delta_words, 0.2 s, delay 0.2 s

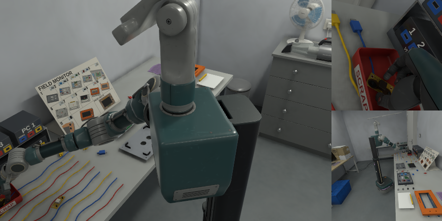R -662 894 688, -7 100 -3, -99 -8 -15, 15, tips 15 25 124, 15 67 125, 6 43 71, -10 41 63, -21 39 57. Base. Camera 1715, -1 57 82, 100 2 0

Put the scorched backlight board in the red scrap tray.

R up 17 away 1 close 1t500501500i500500500m500500503r500499502l500500502 B500500500
